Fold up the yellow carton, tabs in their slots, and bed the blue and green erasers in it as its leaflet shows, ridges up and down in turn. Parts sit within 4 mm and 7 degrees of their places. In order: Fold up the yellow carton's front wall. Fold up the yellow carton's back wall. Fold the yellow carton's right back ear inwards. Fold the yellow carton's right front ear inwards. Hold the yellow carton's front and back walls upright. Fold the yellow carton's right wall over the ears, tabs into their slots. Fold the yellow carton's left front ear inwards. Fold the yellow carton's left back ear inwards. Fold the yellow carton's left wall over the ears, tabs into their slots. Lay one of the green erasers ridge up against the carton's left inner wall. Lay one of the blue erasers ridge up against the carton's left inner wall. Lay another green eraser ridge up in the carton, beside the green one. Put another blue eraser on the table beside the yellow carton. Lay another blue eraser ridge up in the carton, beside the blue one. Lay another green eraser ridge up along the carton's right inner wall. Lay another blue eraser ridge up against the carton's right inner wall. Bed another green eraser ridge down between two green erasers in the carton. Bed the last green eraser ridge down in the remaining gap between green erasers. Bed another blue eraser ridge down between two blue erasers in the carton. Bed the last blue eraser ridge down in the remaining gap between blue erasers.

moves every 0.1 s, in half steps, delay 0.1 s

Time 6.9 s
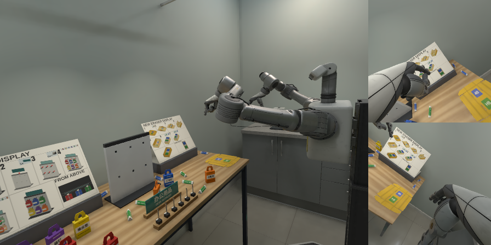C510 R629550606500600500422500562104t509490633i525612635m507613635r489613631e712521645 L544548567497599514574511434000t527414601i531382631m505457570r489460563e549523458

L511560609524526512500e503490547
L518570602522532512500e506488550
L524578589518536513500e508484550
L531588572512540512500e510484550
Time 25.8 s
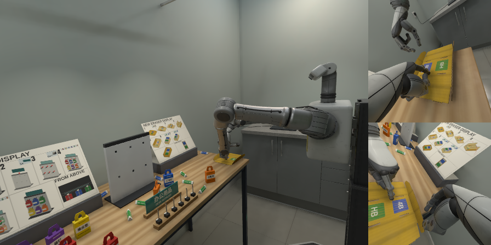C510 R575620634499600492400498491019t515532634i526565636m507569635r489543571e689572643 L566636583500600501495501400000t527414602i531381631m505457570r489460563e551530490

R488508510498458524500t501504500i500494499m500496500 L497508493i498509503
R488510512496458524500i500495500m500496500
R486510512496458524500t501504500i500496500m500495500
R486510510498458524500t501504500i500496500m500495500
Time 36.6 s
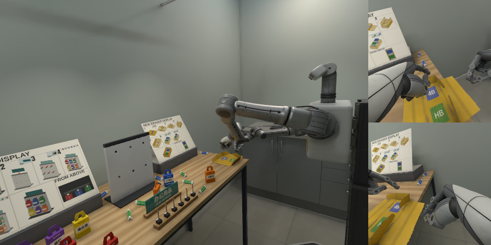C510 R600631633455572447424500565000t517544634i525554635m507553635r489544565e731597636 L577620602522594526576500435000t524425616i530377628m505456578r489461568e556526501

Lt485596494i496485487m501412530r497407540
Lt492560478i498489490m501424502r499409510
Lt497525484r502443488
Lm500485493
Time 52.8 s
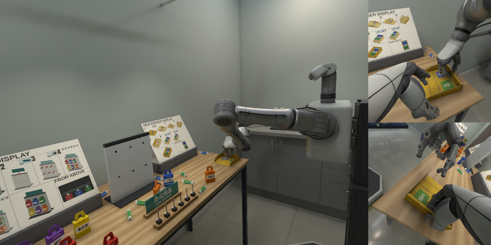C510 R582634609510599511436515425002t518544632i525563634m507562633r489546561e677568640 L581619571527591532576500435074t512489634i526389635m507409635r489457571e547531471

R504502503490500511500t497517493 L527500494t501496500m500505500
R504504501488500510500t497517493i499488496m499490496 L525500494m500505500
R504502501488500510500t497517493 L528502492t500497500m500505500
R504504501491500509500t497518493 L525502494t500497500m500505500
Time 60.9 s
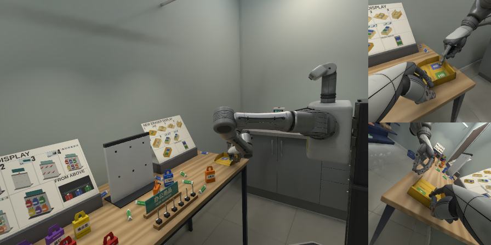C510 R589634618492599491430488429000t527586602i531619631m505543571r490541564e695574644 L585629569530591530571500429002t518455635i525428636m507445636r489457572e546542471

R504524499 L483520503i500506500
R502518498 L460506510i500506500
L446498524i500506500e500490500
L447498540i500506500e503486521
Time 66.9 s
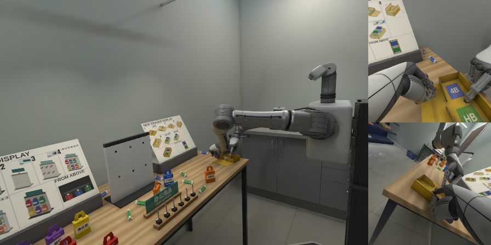C510 R589638618491599490430486430000t527586602i531618631m505543570r490541564e695577643 L556625594530590531571501430000t518453634i526442636m506446635r489455565e548535482

L481512414520500477500
L480518410525502474500m501501500
L481530428526502474500i499502499
L483542453526500474500
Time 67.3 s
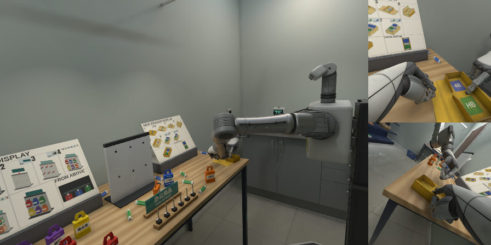C510 R589638618491599490430486430000t527585602i531618631m505543570r490541564e696577643 L554626578543579543571500429000t518453634i526442636m506447635r489455565e546554455

Ri501494502 L487536478519500481500m500501499
L493518491i500502499
hold
hold
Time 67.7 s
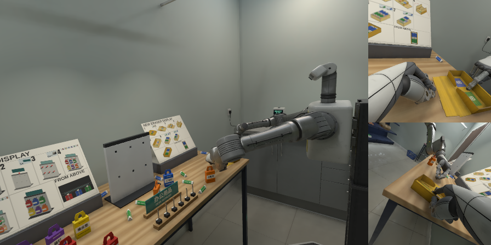C510 R589638618490599490430486430000t527585602i531617631m505543570r490541564e695577643 L552631574550570551571501429000t518453634i526442635m507447635r489455566e548566448

hold
Ri500495503 L502500498
hold
L502500498
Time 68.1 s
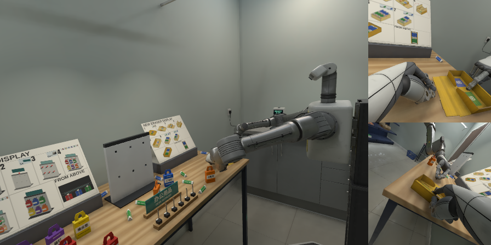C510 R589638618490599490430486430000t527585602i531618632m505543570r490541564e695577643 L552631574551570551571501429000t518453634i526442635m507447635r489455566e548567448

Ri500496501 L502500500
Rt500499500 L502500500
hold
hold
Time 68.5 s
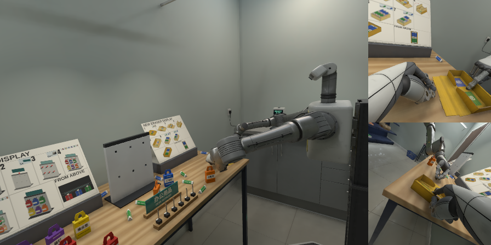C510 R589638618490599490430486430000t527585602i531618632m505543570r490541564e695577643 L552632574551570551571500429000t518453634i526442635m507447635r489455566e548567448

R509512497495510505500 L494500509500492498500t500498499i499501499m500499500
R513520496488518514500t500500501i501497501 L487500518500484498500t499505500i500496500m500493501r500500502
R514522498482514521500 L491500517500486500500t498514501i500490501m500487501r500501505
R510522500480504525500i500497501 L499500508t497518500i501489500m500483501r500501505
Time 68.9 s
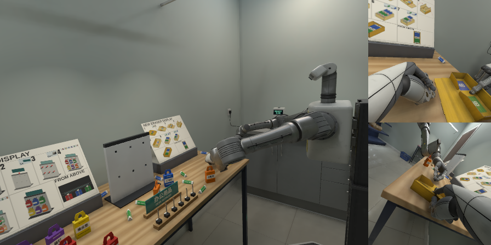C510 R590640618480597483427474437000t527585602i532618631m505543570r490541564e702582643 L550632577547569555576500435003t517458634i526438635m507440635r489456568e548569449

R506522501480500525500 L504502503t498513500i500491500
R504520501480500525500 Lm500494500
R504518499482500521500i499496502 L504500501
R504516499485500518500 L508502503
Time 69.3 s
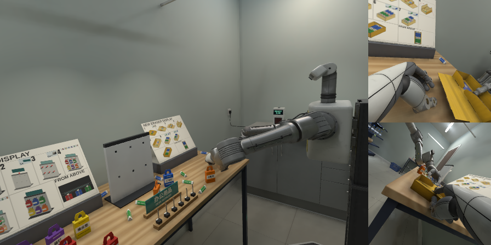C510 R590643617464588469433452443000t527585602i532620631m505543570r490541564e708594638 L550632577547569555576500435026t515471634i526429635m507428636r489457571e548570450

R502512498492500511500i499495502 L518500513
Ri499494502 L529500521
R500504498505500497500 L534498526e498502536
R502502498508500491500i499493503 L532498525500502500500e498500536
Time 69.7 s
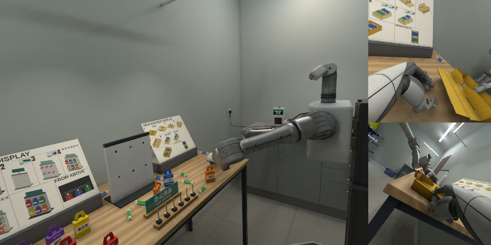C510 R590644617460585465435447445000t527585602i531620630m505543570r490541564e708598637 L555633581547569555576500435026t515471634i526429635m507428636r489457571e548571454

R502496498515500484500 L523492520498506502500
R500494498520500477500e477440527 L516488513498510502500
R500490498525500474500i499492503 L511482510498514502500
R501490496525500472500 L509482508498514502500
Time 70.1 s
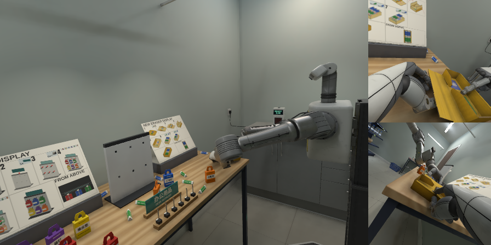C510 R590642618471593475430462440000t527585602i532619631m505543570r490541564e705587641 L559631585550570551572500430026t515471634i526429635m507428636r489457571e547567458

R501492496525500470500i499492502 L509480509497516504500
R500492498523500471500 L511480510499518506500
R502496498518500479500i499493502 L513480510503526519500
R502500498512500488500 L515482508507534532500i500499500
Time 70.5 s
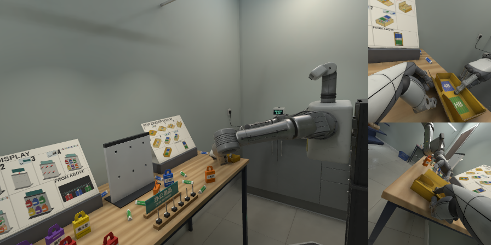C510 R590639618487598488425482436000t527585602i532618631m505543570r490541564e700577644 L561628586552574544562504421026t515471634i525429635m507428636r489457571e546560462

R504502499509500493500i498493503 L515482510510540538500
R504504501507500493500 L516486511510544538500
Ri499493503 L516488513510546536500
R502506500 L516490511511548534500i501500500
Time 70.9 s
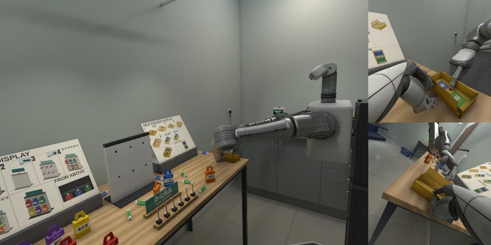C510 R590639618490599491425486436000t527585602i531619631m505543570r490541564e699576644 L563625588542584535532522408027t515471634i525428635m507428636r489457571e546558466

L515492510511548532500
L516492511509548532500
L516492511508546528500
L515492510504544525500
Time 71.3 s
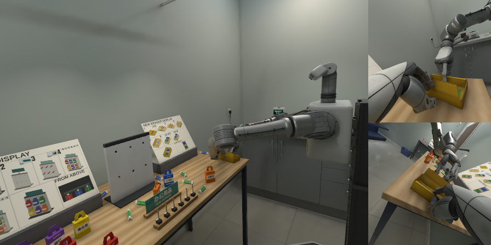C510 R590639618490599491425486436000t527585602i531618631m505543570r490541564e699576644 L566624590532590528493531405026t515471634i526430635m507428636r489457571e546558472

L513494510502542525500
L513494510502542525500
Ri498493502 L515498508503540521500i501496501
L515502508501538516500
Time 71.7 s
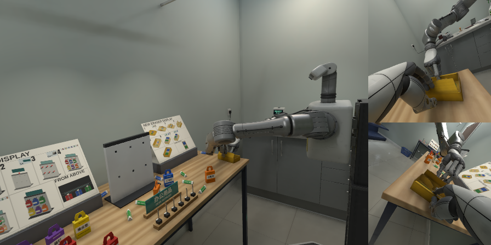C510 R590639618489599491425486436000t527585602i531618631m505543570r490541564e699576644 L567623592524595521461529413025t515471634i525431634m507428636r489457571e547555480

L515504508502538514500i501494502
L515504510502538512500
L516510511504542513500i500494502
Ri499494502 L516518511504542511500i500495501
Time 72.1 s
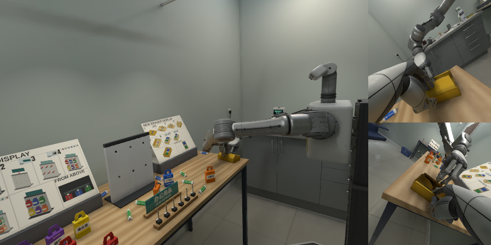C510 R590639618490599491425486436000t527585602i531618631m505543570r490541564e699576644 L570624594520597517435526429027t515471634i526429636m507428636r489457571e550555489

L515526510503526507500
L511528506500510502500
L506520501i500501499
Li500503499
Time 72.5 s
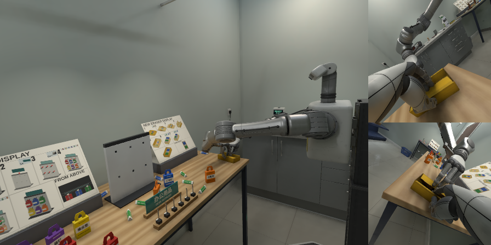C510 R590639618490599491425486436000t527585602i531619631m505543570r490541564e699576644 L572629596519597516426525438028t515471634i526425636m507429635r489457571e552559494

Ri498493503
Li500502500
R502506500502500498500i498492503 L500500500500500502500
R502508502500500500500 L498508502497500504500
R499508504498500502500 L498516502495498507500
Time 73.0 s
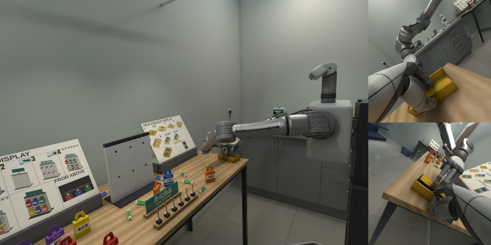C510 R590639618489599490425485436000t527585602i531619631m505543570r490541564e699576644 L572629596518597516426524437027t515471634i526428635m507428635r489457571e552559495

R499510504497500504500 L498518502487498516500
R501510504497500506500i498493502 L502516502480500525500
L504510503475500530500
L504502503473500532500m501501500
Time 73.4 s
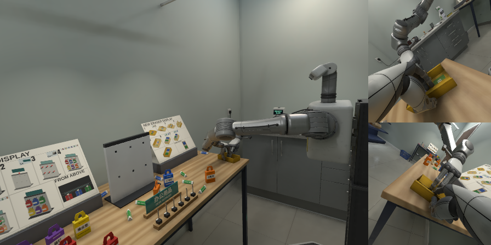C510 R590640618485598487426480436000t527585602i532618631m505543570r490541564e700579643 L571633596506600505424508435027t515471634i526428636m507428636r489457571e554551502

L504498501475500532500
L504498501477500529500
L504500499485500520500
Lm500500499
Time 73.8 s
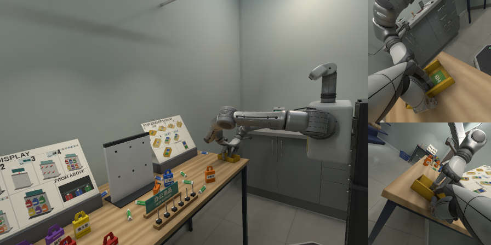C510 R590640618484598487426479436000t527585602i532618631m505543570r490541564e700579644 L570632596487599489426483435027t515471634i526428636m507428636r489457571e560540511

L505506497
Ri497494502 Lm499501498
Lt500501500m499503498
Lt500497501m500502499
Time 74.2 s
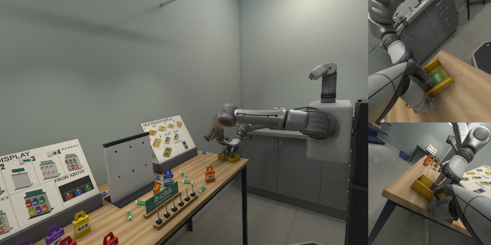C510 R590640618484598486426479436000t527585602i531618631m505543570r490541564e701579644 L570632596486598488426481435027t515471634i526428636m507428636r489457571e560540511

R500504500
L504506499t501496500
Lt501494500
Lt501494500
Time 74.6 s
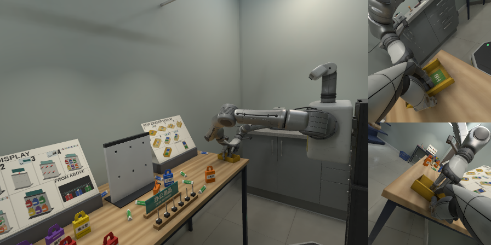C510 R590640618484598486426479436000t527585602i531618631m505543570r490541564e700579643 L570633596485598488426481435023t516468634i526428636m507429636r489457571e560540512

Ri497495502
Lt501495500
Lt501495500
Lt501495500
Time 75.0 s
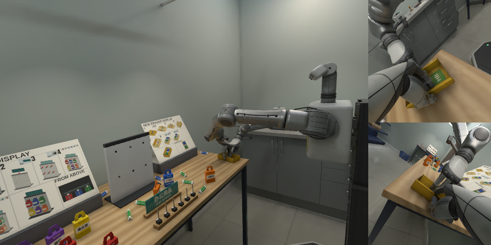C510 R590640618484598486426479436000t527585602i531618631m505543570r490541564e700579644 L570633596485598488426481435016t517461635i526428636m507429636r489457571e560540512

Lt501494498i499504499m500505498
L505506497500502498500t501484494i499509498m500510496r500500498
L505506497503502494500t503475488i498513496m499515493r500500497
L503506494506502491500t503473487i499512496m499515493r500500497
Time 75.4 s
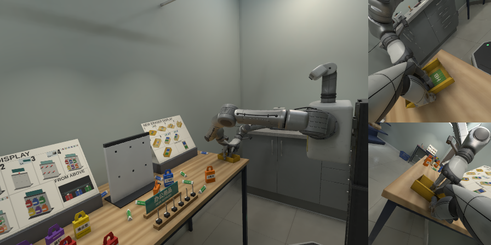C510 R590640618484598486426479436000t527585602i531618631m505543570r490541564e700579644 L570633596487598488426482435012t517459634i525432635m507431636r489456570e559541511

Ri498496501 L503506494508502489500t503473488m499515494r500500497
Ri498496501 L503506496510502489500t502475489r500500497
Ri498498501 L505506497510502489500t501479491m500508497r500500497
L505506497510500487500t501479491r500499497
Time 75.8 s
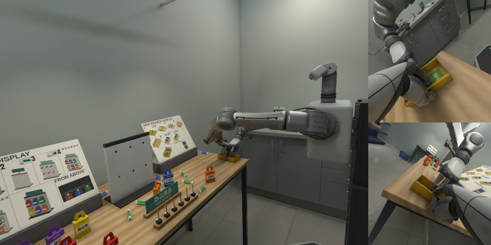C510 R590639618484598486426479436000t527585602i531616632m505543570r490541564e700579644 L570634595493600494424491435001t518454632i525436633m506437633r489456566e557546507

L503508496510500487500t501479490r500499497
Ri498499500 L505508497508500491500t501479490m500508496r500499497
L504508499t500480491
Ri498500500 Lt500480491r500499498
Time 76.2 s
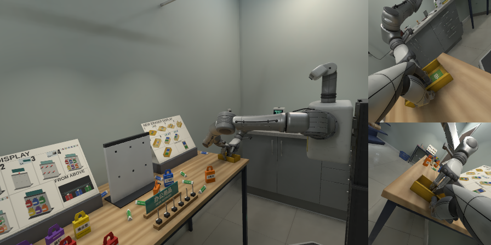C510 R590639618484598486426479436000t527585602i531616632m505543570r490541564e700579644 L570634595499600500424499435001t518453632i525436633m507436634r489455562e555549503

L506508499t500480491
Ri499499501 Lt500482492i499506498m499507497r500499499
Ri499500501 Lt500492497i499503499m500503499
Ri499500500 Lt500501500i500499500m501500500r500501501
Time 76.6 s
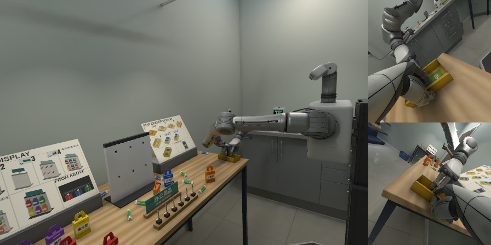C510 R590639618484598486426479436000t527585602i531617632m505543570r490541564e700579644 L570634595499600500424500435001t518454632i525436634m507436634r489454560e555549503

Ri499501500 Lm500499500
hold
L502502498500500498500t500499499i500498500m500498500
Lt500499499i500497500m500497500
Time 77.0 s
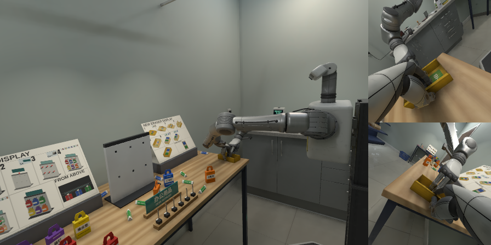C510 R590640619484598486426479436000t527585602i531618631m505543570r490541564e700579644 L570635596500600500424500435006t517457633i525435633m507436634r489455561e555550503

Ri499500500 Lt500501499i500495500m500495500
Li501494501m500495501
Lm500496501
hold
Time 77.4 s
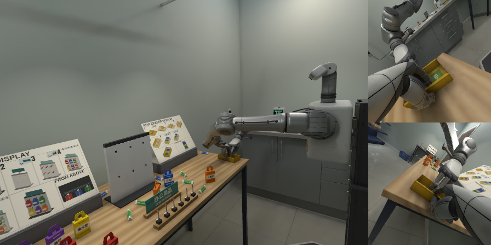C510 R590640619484598486426479436000t527585602i531618631m505543570r490541564e700579644 L570635596500600500424500435011t517459632i526431633m507431633r489455561e555550503

Li501496501m500497501
Ri499500500 Lt500499500
Li500496501m501498501
Lt498509502i500494502m500497502r500501510
L503490496502500498500t498510502i500498502m500499502
L501476496505500495500i500499502
Ri499500500 L497464495508500491500t499503501i500500501m500499501r500500502
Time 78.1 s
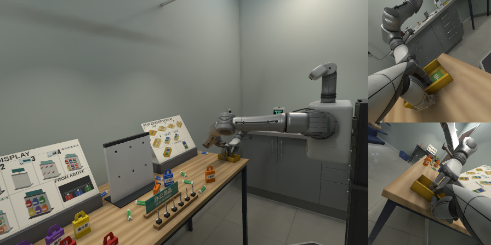C510 R590640619484598486426479436000t527585602i531619631m505543570r490541564e700579644 L571634595501600501424501435022t516467634i526428635m507429635r489456570e554549502

L495460493508500491500i500502500m500501500
L486466486508500489500
Ri499499501 L475474478510500487500
Ri499498501 L477492478508500489500
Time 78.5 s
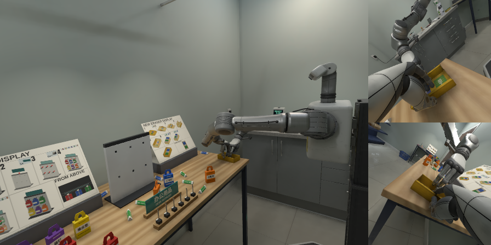C510 R590640619485598487426480436000t527585602i531620630m505543570r490541564e700579644 L569626594507600506425510435022t515468635i526430635m507430636r489456571e552550496

L488508488
L497514495
Ri500498501 L500510498
L497488495503496496500
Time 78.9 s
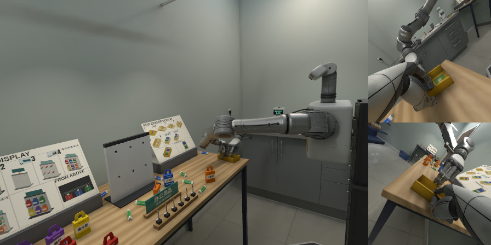C510 R590640619485598487426480436000t527585602i530619631m505543570r490541564e700579644 L567626592511599510425515435022t515468635i526430635m507431635r489457571e551552494

L493460491506488489500
L484436485507470479500
Ri499497501 L479430478507452471500
L479444476503438470500
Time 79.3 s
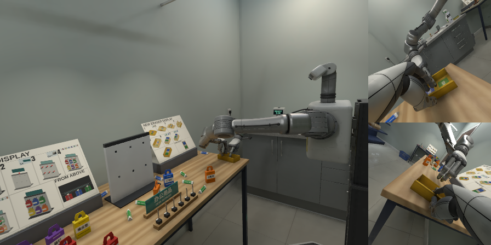C510 R590640619484598487426479436000t527585602i531620631m505543570r490541564e700579644 L565618591519597515437524426022t515468635i526430635m507430635r489457571e548550483

L483464477496432477500
L487482480487430482500
L491488482482432485500
L493492483482432487500
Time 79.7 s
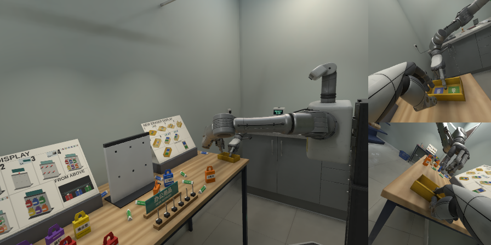C510 R590640619485598487426480436000t527585602i531619631m505543570r490541564e700579644 L561611587525594522483526405022t515468635i526430635m507430635r489457571e546540471

Ri500497501 L493492483482432487500
L493492483482434489500
L493490483482438489500
Ri500497502 L494492487485456494500
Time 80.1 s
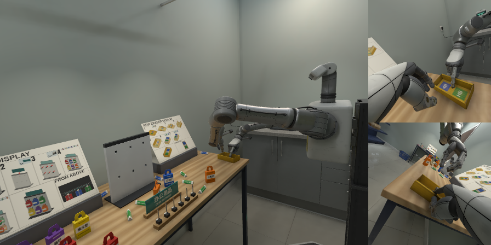C510 R590640619485598487426480436000t527585602i531619631m505543570r490541564e700579644 L560610583525595521531513406022t515468635i526430635m507430635r489457571e551519475

L497496493492480499500
L498500498
hold
Ri499497501
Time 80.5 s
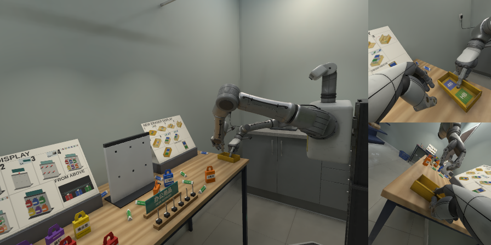C510 R590640619484598487426480436000t527585602i531619631m505543570r490541564e700579644 L559609582524595521544508411022t515468635i526430635m507430635r489457571e553514477

Ri499498501
hold
Lt499506501i499492502m499505496
Ri500498500 Lt497520502i498477503m498519480
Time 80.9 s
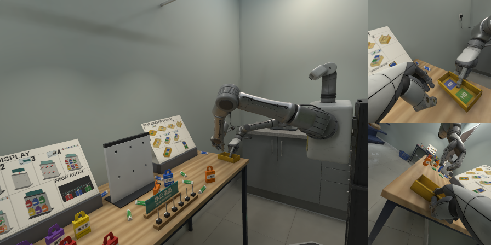C510 R590640619484598487426479436000t527585602i531619631m505543570r490541564e700579644 L559609582523595520544508411022t515469635i526430635m507431635r489457571e553514478

Lt495529501i496470501m499521463
Ri500498501 Lt495530498i493470497m502514454
Ri499497501 Lt497523496i494480496m501502470
Li495489497m500500485
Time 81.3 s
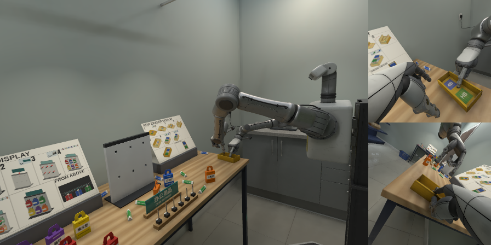C510 R590640619485598487426480436000t527585602i531620631m505543570r490541564e700579644 L559609582523595520544508411060t510501635i520394636m506453589r489457571e553513478

Lm500500495
hold
Lt500501500
L494484487500502502500t501497501i500504501
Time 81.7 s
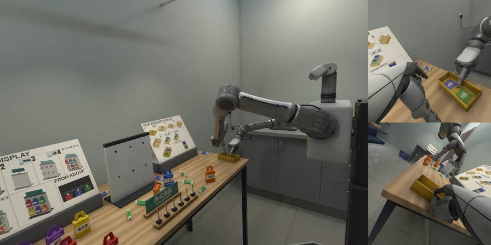C510 R590640619485598487426480436000t527585602i531619631m505543570r490541564e700579644 L559609582523595520544508411073t509510633i516387634m507453580r489457571e553513478

L483460465499510506500
Ri500496502 L466454434496520510500i500503501
L449470405494530513500
L440488383493534517500
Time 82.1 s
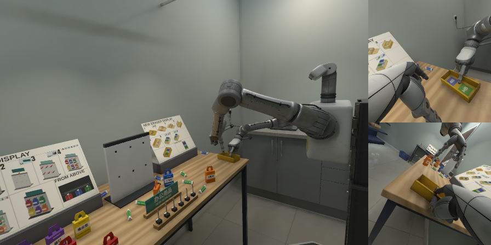C510 R590640619484598487426479436000t527585602i531619631m505543570r490541564e700579644 L553603570519597515532509406068t509506634i516391635m507453580r489457571e553509465

L442494371493538517500
L455488365495538517500e504522377
L472478362499538516500e513526368
L478474361501540516500
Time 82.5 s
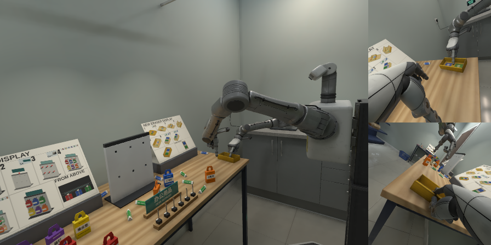C510 R590640619484598486426479436000t527585602i531619631m505543570r490541564e700579644 L543600543509599510506509401068t509506634i516391635m507453580r489457571e555512439

Ri499496502 L476476362503540517500
L463488366501538518500e532536392
L443502373499538520500
Ri500497501 L430520383495536521500
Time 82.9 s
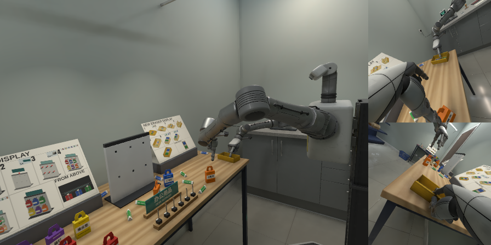C510 R590639618484598487426480436000t527585602i531618632m505543570r490541564e700579643 L535598516498599511477510403068t509506634i516391635m507453580r489457571e562519415

Ri500498500 L424534395495532521500
L433556412495528517500
L452580434496522514500
L472598457496514510500
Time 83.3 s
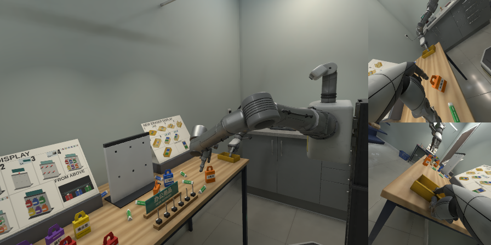C510 R590640618485598487426480436000t527585602i531619631m505543570r490541564e700579643 L522609497487599510458503409068t509506634i516391635m507453580r489457571e563525410

L486600473497508506500
L496576485
L501538494
L502506498
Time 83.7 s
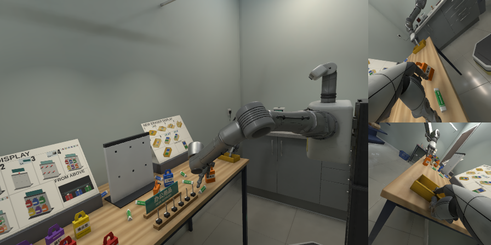C510 R589640618485598487426480436000t527585602i531618631m505543570r490541564e700579643 L520624494486599509454502411068t509506634i516391635m507453580r489457571e560531412

Ri499497502 L504496501500500502500
hold
L500510502t501497500i500504500
Ri500497501 L497528504t501493500i500508500e487512520
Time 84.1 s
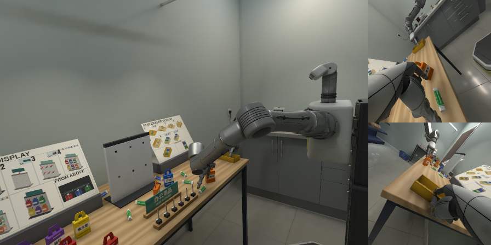C510 R590640618484598487426479436000t527585602i531618632m505543570r490541564e700579643 L520625494485598509454501411066t509505634i516393635m507453580r489457571e560531413

Ri500498501 L495540505t502491500i500510500
L497536506t502490500i500510500
L497530504t502490500i500510500
Ri500499500 L498524502500500502500t502490500i500510500
